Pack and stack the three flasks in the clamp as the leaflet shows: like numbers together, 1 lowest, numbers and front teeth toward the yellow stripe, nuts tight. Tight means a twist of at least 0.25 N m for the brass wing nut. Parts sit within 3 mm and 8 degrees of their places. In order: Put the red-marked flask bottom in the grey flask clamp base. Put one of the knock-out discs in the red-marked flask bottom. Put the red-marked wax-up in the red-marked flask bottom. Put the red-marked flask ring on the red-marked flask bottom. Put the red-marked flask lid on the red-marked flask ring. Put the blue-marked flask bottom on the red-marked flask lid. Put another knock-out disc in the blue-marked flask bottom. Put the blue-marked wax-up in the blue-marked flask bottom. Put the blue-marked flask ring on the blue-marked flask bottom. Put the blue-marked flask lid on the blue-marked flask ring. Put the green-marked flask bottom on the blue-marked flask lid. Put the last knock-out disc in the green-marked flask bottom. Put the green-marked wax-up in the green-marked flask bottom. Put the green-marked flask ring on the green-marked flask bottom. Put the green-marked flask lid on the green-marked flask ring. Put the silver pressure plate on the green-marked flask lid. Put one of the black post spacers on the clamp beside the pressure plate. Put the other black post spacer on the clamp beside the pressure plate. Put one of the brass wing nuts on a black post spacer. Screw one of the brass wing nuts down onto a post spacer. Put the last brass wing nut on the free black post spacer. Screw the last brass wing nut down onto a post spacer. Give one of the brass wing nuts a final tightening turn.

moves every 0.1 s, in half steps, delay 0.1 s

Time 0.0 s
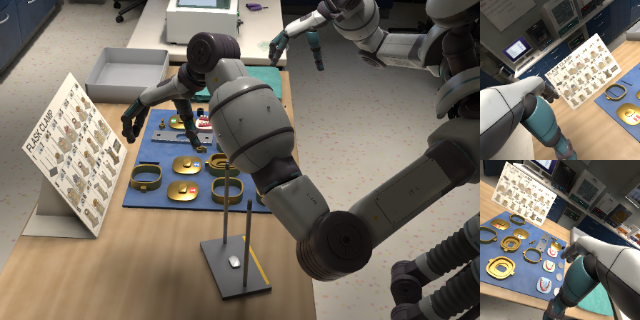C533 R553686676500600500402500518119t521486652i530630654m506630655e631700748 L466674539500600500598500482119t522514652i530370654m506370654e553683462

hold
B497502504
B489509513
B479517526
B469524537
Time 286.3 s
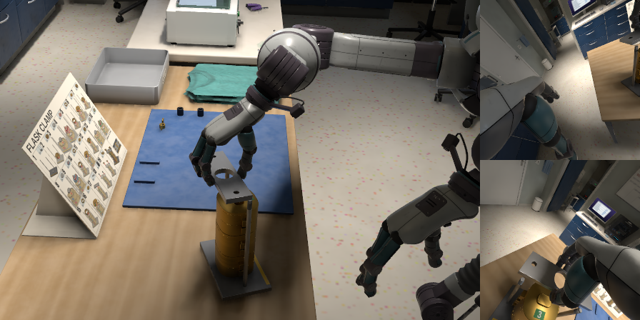C533 R501683518497600500405497470051t522520653i534592654m509593655e556655636 L578674438500600500591500541119t522514652i530370654m506370654e705630396

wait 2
R502494501
R507494502
R511494503
R513496502502500499500
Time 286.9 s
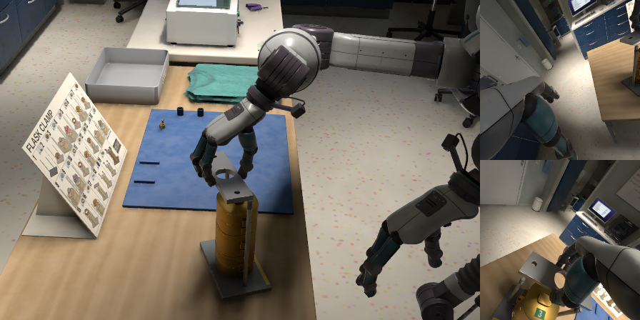C533 R502684518497600500405497470051t522520653i534592654m509593655e556655636 L578674438500600500591500541119t522514652i530370654m506370654e705630396

R511496503
R511496503
R511494503502502501500
R513496502
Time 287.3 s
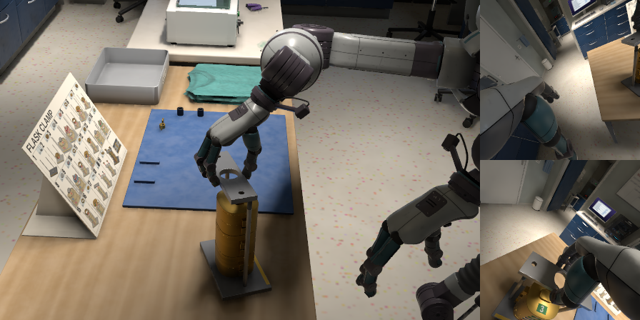C533 R504684519497600501405497470051t522520653i534592654m509593655e556655636 L578674438500600500591500541119t522514652i530370654m506370654e705630396

R513494502
R514496504502500499500
R511496503
R511496503502500499500t501538490i498482496m500481493
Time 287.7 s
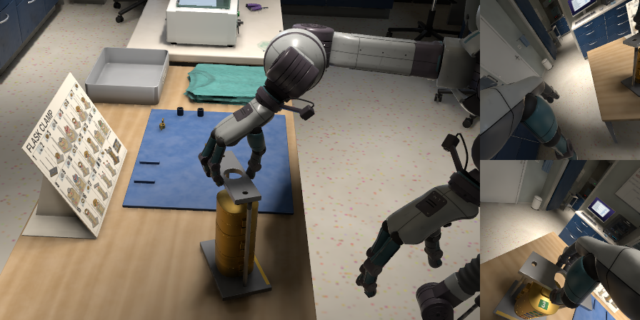C533 R507684519496600502404497471051t522520653i534592654m509593655e556655637 L578674438500600500591500541119t522514652i530370654m506370654e705630396

R511498501
R511498501502502499500
R509500502e500494500
R507502502502500499500e501494502
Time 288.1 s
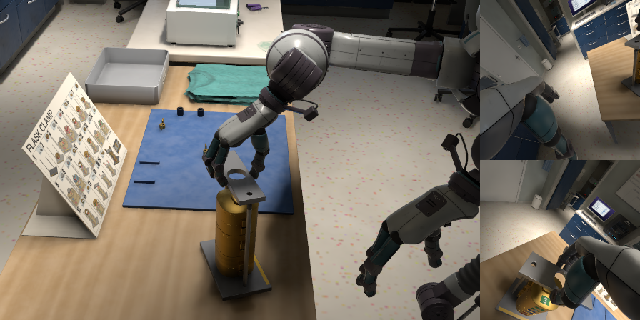C533 R508685520497600503404498471051t521520653i534592654m510593654e556656637 L578674438500600500591500541119t522514652i530370654m506370654e705630396

R502504501e500500500
R502506499e500504500
R502506499e499504498
R502506499e500502500
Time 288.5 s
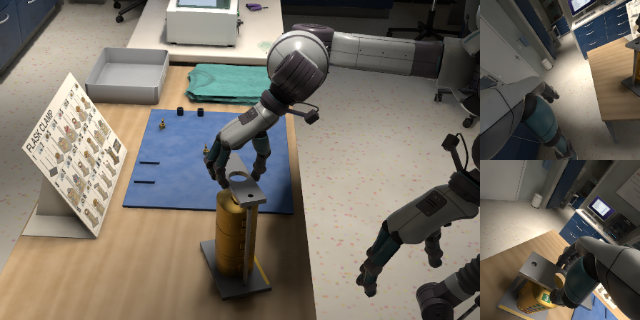C533 R509687520497600504404498471051t521521653i534592654m510593654e556656637 L578674438500600500591500541119t522514652i530370654m506370654e705630396

R502502499e500502500
Re500500500
hold
hold
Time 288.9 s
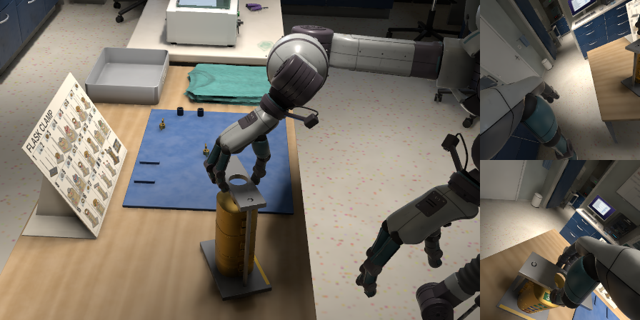C533 R509688520497600504404498471051t521520653i534592654m510593654e556657637 L578674438500600500591500541119t522514652i530370654m506370654e705630396

R500494500
R500496500
R500500500
R500504500
R500506500
R500504500
